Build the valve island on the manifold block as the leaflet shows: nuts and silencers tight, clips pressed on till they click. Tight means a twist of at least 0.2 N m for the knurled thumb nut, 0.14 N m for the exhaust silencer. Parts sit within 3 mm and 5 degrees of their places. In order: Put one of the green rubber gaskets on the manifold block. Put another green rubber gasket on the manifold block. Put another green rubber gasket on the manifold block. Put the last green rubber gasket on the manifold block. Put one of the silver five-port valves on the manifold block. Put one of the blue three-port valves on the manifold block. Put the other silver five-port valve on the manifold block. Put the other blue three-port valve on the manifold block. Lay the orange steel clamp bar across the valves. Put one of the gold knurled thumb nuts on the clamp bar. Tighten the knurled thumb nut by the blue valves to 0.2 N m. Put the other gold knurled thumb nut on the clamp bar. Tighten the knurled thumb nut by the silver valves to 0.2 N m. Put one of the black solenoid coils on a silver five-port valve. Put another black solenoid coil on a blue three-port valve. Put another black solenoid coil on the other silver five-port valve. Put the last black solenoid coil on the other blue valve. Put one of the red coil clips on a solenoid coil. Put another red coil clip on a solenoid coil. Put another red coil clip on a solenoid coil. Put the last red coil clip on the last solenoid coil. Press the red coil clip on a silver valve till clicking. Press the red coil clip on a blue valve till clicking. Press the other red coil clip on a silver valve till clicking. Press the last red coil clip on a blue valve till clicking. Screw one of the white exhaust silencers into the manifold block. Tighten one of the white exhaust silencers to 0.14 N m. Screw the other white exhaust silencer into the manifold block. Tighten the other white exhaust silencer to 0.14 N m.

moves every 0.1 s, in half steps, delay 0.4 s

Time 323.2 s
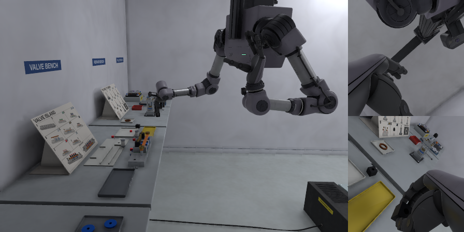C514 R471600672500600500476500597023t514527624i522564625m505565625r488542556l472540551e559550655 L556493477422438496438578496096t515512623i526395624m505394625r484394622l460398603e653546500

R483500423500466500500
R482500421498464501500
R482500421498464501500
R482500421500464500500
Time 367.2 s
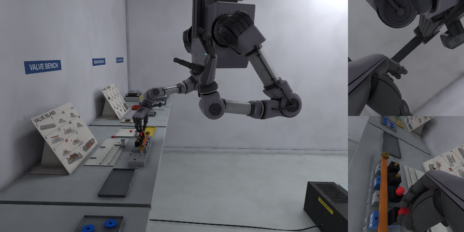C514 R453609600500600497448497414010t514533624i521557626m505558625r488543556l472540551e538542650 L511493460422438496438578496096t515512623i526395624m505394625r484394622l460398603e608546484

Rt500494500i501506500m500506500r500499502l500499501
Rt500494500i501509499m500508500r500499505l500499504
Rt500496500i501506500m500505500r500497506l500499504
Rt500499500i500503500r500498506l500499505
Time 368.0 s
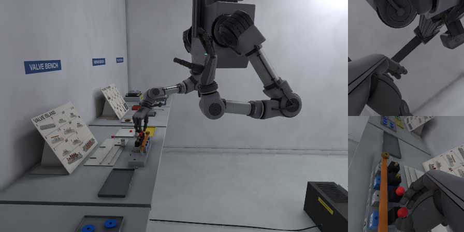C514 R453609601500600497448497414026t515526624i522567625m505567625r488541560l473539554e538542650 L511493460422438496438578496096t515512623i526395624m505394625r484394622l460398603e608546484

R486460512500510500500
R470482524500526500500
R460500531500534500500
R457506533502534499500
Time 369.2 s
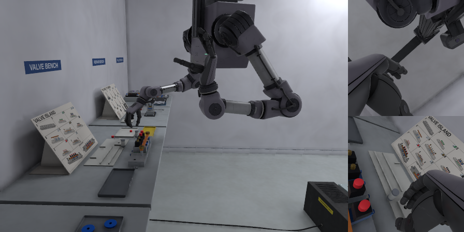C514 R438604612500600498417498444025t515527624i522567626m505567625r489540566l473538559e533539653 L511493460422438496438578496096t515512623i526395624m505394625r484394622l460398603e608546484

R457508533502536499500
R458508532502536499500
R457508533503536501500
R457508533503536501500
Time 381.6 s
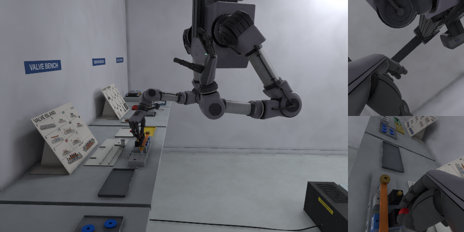C514 R453609576505600494448498415009t515534625i521557626m505559625r488543555l472541551e539559617 L511493460422438496438578496096t515512623i526395624m505394625r484394622l460398603e608546484

Rt501510497i500494498m500495498
Rt500503499i500498499m500498499
Rt500499500i500501500m500501500
hold
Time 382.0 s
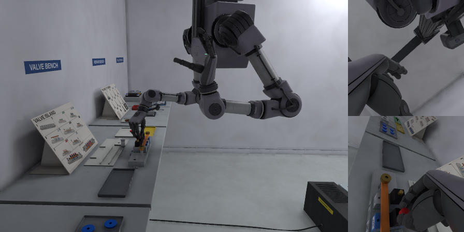C514 R453610576505600494448497415009t515534625i521556626m505559625r488543555l472541551e540559617 L511493460422438496438578496096t515512623i526395624m505394625r484394622l460398603e608546484

Ri500501500m500501500
Rt500499500i500501500m500501500
Rt500497500i500503500m500503500
Rt501493500i501508500m500507500r500499503l500499502
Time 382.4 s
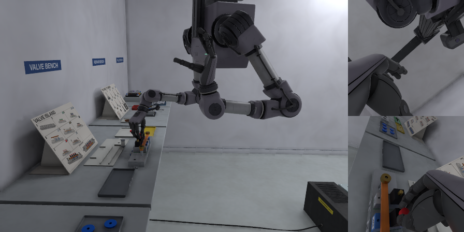C514 R453610576505600494448498415011t514532625i521557626m505560625r488543555l472541551e540559617 L511493460422438496438578496096t515512623i526395624m505394625r484394622l460398603e608546484

Rt501495500i501509500r500497506l500499504
Rt500498500i501506500m500503500r500498507l500499504
Rr500498506l500499505
Rr500500505l500499504
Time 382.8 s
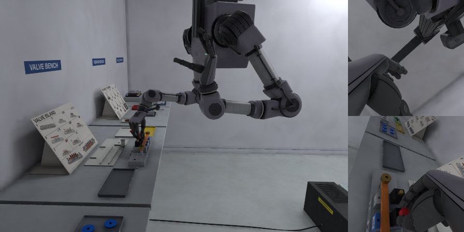C514 R453610576505600494448498415015t514531625i521559626m505562625r488543555l472541551e540559617 L511493460422438496438578496096t515512623i526395624m505394625r484394622l460398603e608546484

R498496501r500500503l500499504
R499474503r500500502l500499503
R498454508500502500500
R488462541500512500500
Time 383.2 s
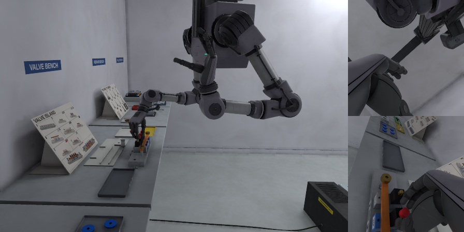C514 R453610576505600494448498415026t515526625i522567626m505567625r489540562l473539555e540559617 L511493460422438496438578496096t515512623i526395624m505394625r484394622l460398603e608546484

R480484575501522502500
R475496591501528502500
R472500595503530501500
R471500596503530501500
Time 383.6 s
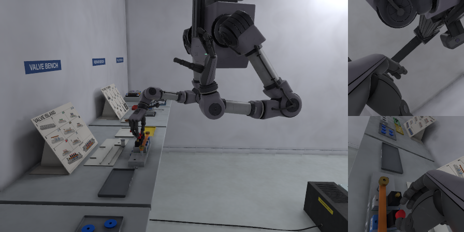C514 R453605577505600494447497415025t515527625i522567626m505567625r489540566l473538560e539558620 L511493460422438496438578496096t515512623i526395624m505394625r484394622l460398603e608546484

R472500598501532502500
R473500597503532501500
R474502599504530503500
R473502600504530503500
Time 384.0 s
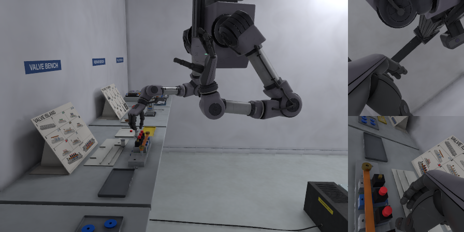C514 R447603595504600494431498427025t515527625i522567626m505567625r489540566l473538560e537547643 L511493460422438496438578496096t515512623i526395624m505394625r484394622l460398603e608546484

R472502598503530501500
R472500598503532501500
R473500600504532500500
R474502599504530500500
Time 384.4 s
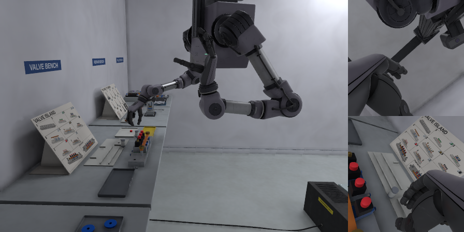C514 R440603617502600495416499446025t515527625i522567626m505567625r489540566l473538560e532531661 L511493460422438496438578496096t515512623i526395624m505394625r484394622l460398603e608546484

R472502598503530501500
R471502596503530501500
R471502596504532500500
R472506595504530500500
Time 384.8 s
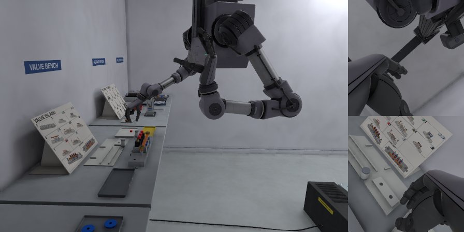C514 R434602639501600497406500467025t515527625i522567626m505567625r489540566l473538560e527519670 L511493460422438496438578496096t515512623i526395624m505394625r484394622l460398603e608546484

R476512589504528500500
R487532555503518501500
R496548518
R500536500502502499500
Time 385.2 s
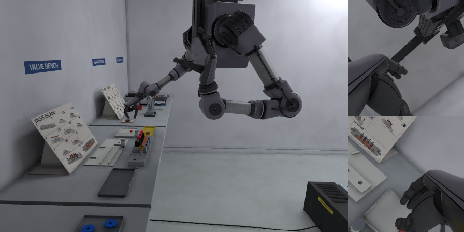C514 R427603660500600498401500490025t515527625i522567626m505567625r489540566l473538560e522514672 L511493460422438496438578496096t515512623i526395624m505394625r484394622l460398603e608546484

R499512498
hold
hold
hold
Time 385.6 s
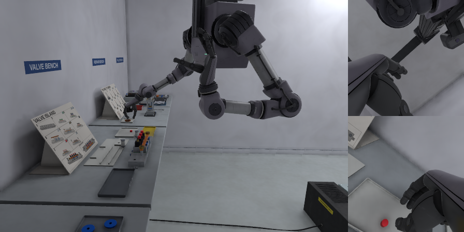C514 R424609673500600499400500503025t515527625i522567626m505567625r489540566l473538560e520523667 L511493460422438496438578496096t515512623i526395624m505394625r484394622l460398603e608546484

hold
R500524500t500499500m500501500
R500550500
R501564497
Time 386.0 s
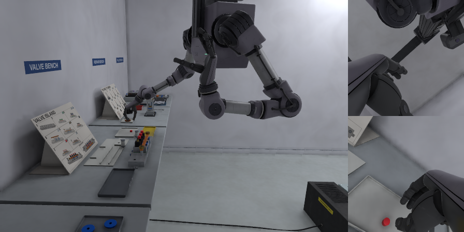C514 R424610673501600500400501504025t515527625i522567626m505567625r489540566l473538560e520525666 L511493460422438496438578496096t515512623i526395624m505394625r484394622l460398603e608546484

R502564499501498502500
R500558500
R500550500500500500500
R500536500
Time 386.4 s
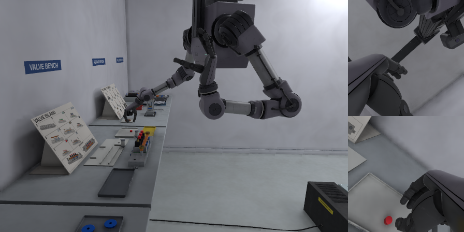C514 R424616673501600500400501504026t514526625i522567626m505567625r489540566l473538560e520530662 L511493460422438496438578496096t515512623i526395624m505394625r484394622l460398603e608546484

R500524500
R500512500
hold
Ri500501500
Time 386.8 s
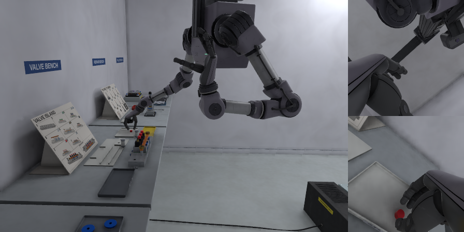C514 R424629672500600500400500503027t514526625i522567626m505568625r489540566l473538560e515539653 L511493460422438496438578496096t515512623i526395624m505394625r484394622l460398603e608546484

hold
Rt501504500i500496500m500498500
Rt501507500i499493500m500495500
Rm500495500
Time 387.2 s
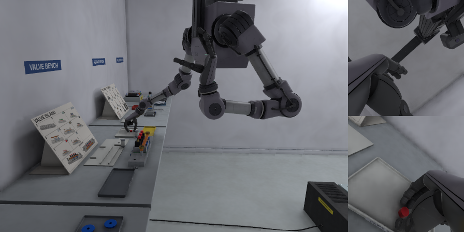C514 R424632673500600500400500503027t515526625i522567626m505568625r489540566l473538560e514541650 L511493460422438496438578496096t515512623i526395624m505394625r484394622l460398603e608546484

Rt500506500i499493500m500495500
Rt500505500i499493500m500495500
Rt500506500i499493500m500495500
Rt500504499i500496499m500499500
Rt501509497i500495498m500497498r500500499l500500499
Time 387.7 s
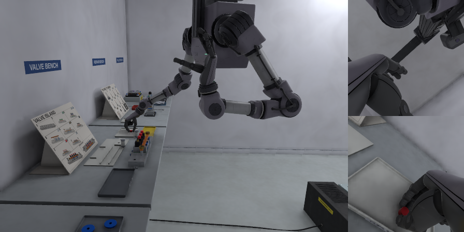C514 R424632673500600500400500503016t515532625i522561626m505563625r489540566l473538560e514541650 L511493460422438496438578496096t515512623i526395624m505394625r484394622l460398603e608546484

Rt501514495i500494497m500495497r500500497l500500497
Rt501513495
Rt501509497m500496498r500500497
Rm500495498r500500497l500500498
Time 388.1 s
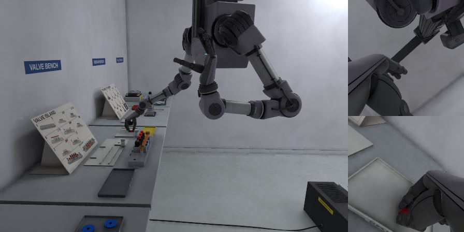C514 R424632673500600500400500503011t515533625i521557627m505561626r489540566l473538560e514541650 L511493460422438496438578496096t515512623i526395624m505394625r484394622l460398603e608546484

Rl500500498
Ri500496498r500500497l500500498
Rr500501497l500500498
R500498500
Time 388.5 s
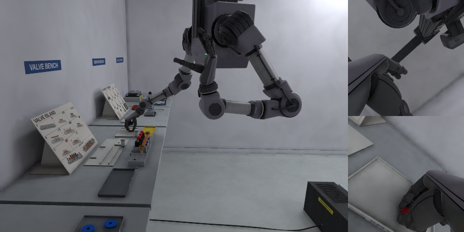C514 R424632673500600500400500503009t515535624i521557626m505561625r489540562l473538557e514541650 L511493460422438496438578496096t515512623i526395624m505394625r484394622l460398603e608546484

R500486500r500501498l500501498
R500466500
R501440502r500501498l500501498
R501418502
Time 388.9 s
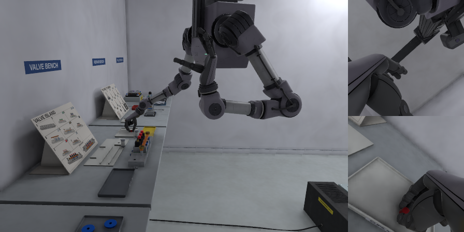C514 R424632672500600500400500503009t515535624i521557625m505561625r488541559l473538554e514541650 L511493460422438496438578496096t515512623i526395624m505394625r484394622l460398603e608546484

R500402500t501511497i500495499m500494498r500501499l500501499
R502402492500496500500t501512496i500494498m500494497l500501499
R509426463498484501500t501513496m500493497r500501500
R516452434497472499500
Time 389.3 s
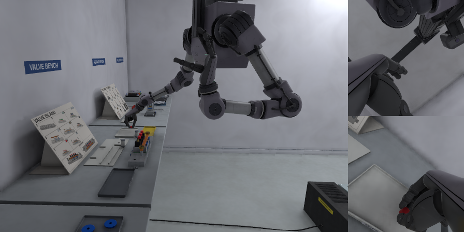C514 R424622673500600500400500503009t515535624i521557625m505561625r488542557l473539552e518537656 L511493460422438496438578496096t515512623i526395624m505394625r484394622l460398603e608546484

R521478418497466499500
R521494413497464499500
R522500412500464500500
R522500412500464500500
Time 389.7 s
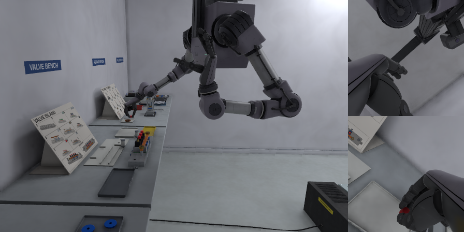C514 R426603667500600501400500495009t515535624i521556625m505561625r488543556l472540551e521517670 L511493460422438496438578496096t515512623i526395624m505394625r484394622l460398603e608546484

R522500412499462498500
R522500415497462499500
R522500412498462501500
R522500412500464500500
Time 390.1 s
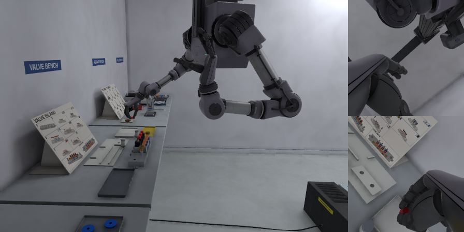C514 R430602648500600501405500468009t515535624i521556625m505560625r488543556l472540551e523514672 L511493460422438496438578496096t515512623i526395624m505394625r484394622l460398603e608546484

R522500412499464498500
R521498413499464498500
R520498411499462498500
R522500411499462498500
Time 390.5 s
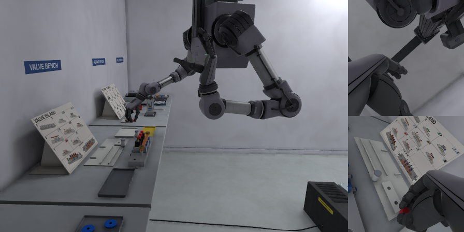C514 R436602629499600500418500443009t515535624i521556625m505560625r488543556l472540551e525520669 L511493460422438496438578496096t515512623i526395624m505394625r484394622l460398603e608546484

R521500413498464501500
R521500413498464501500
R522500412499464498500t501511497i500496499m500494497
R522500411499464498500t501509497
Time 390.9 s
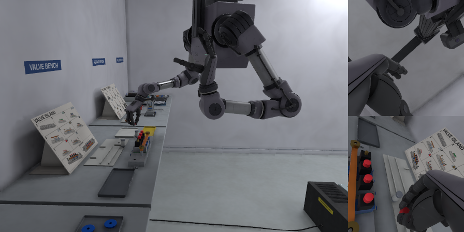C514 R441602610500600500437500422009t515535624i521556625m505560625r488543556l472540551e528533659 L511493460422438496438578496096t515512623i526395624m505394625r484394622l460398603e608546484

R522500412499464498500t502511497
R522500415502464499500t502512496i500495498
R520500416502464499500t502513496i500494498m500493497
R521500418499466498500t501513496
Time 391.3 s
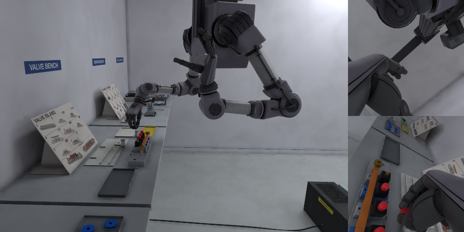C514 R446602591500600500461500408009t515535624i521557625m505561625r488543556l472540551e530548642 L511493460422438496438578496096t515512623i526395624m505394625r484394622l460398603e608546484

R515508439499476498500
R508516461500484500500t501510497i500496499m500494498
R506512481t501508497i500497499m500495498
hold
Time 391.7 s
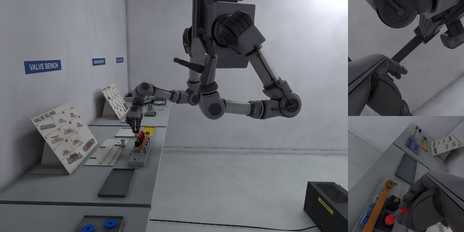C514 R451602572500600500487500401009t516535624i521557625m505560625r488543556l472540551e529560616 L511493460422438496438578496096t515512623i526395624m505394625r484394622l460398603e608546484

Ri500496499
hold
R498500501499500498500
R500506504500500496500
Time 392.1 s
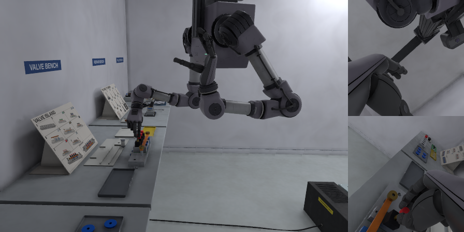C514 R453604564500600500498500400009t515535624i521557625m505561625r488543556l472540551e529562602 L511493460422438496438578496096t515512623i526395624m505394625r484394622l460398603e608546484

R499512507499500494500
R500514504
R499512503
hold
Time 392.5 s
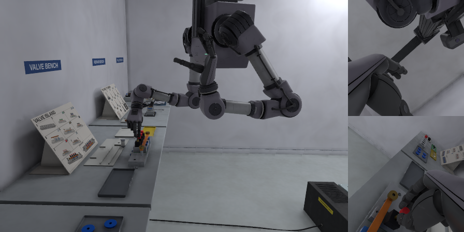C514 R453604564501600499498499400009t515535624i521557626m505561625r488543556l472540551e528562602 L511493460422438496438578496096t515512623i526395624m505394625r484394622l460398603e608546484

hold
hold
R502502499499500498500
R502506499498500496500
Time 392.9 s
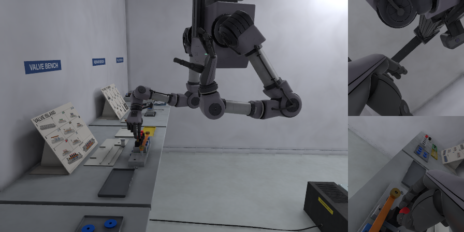C514 R453607565503600499498499400009t515535624i521557626m505561625r488543556l472540551e527562604 L511493460422438496438578496096t515512623i526395624m505394625r484394622l460398603e608546484

R500508500
R500508500
hold
hold
R501508502t500511497i500495498m500494498
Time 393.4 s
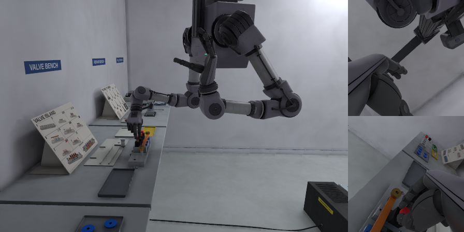C514 R453608565504600498498498400009t515535624i521557626m505561625r488543556l472540551e527562604 L511493460422438496438578496096t515512623i526395624m505394625r484394622l460398603e608546484

R501512502t500513497
hold
R501510502502500499500t501513496
hold
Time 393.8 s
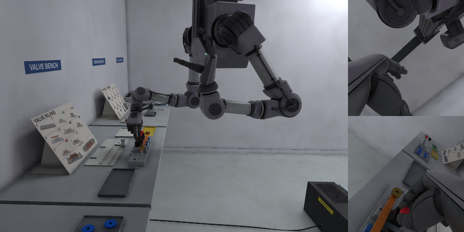C514 R453608565504600498498498400009t516534624i521556626m505560624r488543556l472540551e527562604 L511493460422438496438578496096t515512623i526395624m505394625r484394622l460398603e608546484

hold
R502498499
R502488499
R500482500
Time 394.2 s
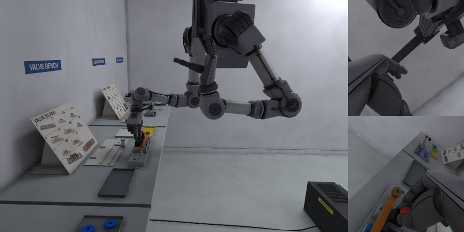C514 R453609565504600498498498400008t515534624i521555625m505559624r488543556l472540551e527562604 L511493460422438496438578496096t515512623i526395624m505394625r484394622l460398603e608546484

R501478502t500508498i500497499m500495498
R500484500
hold
hold
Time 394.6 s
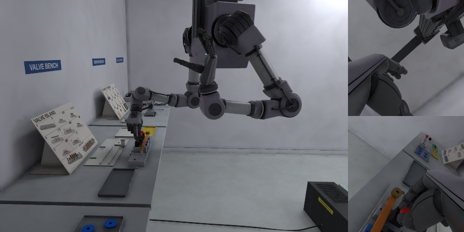C514 R453608565505600498498499400008t515535624i521556625m505560625r488543556l472540551e527562604 L511493460422438496438578496096t515512623i526395624m505394625r484394622l460398603e608546484

hold
R500506500502500504500
R502510499504500507500
R504512498503500505500
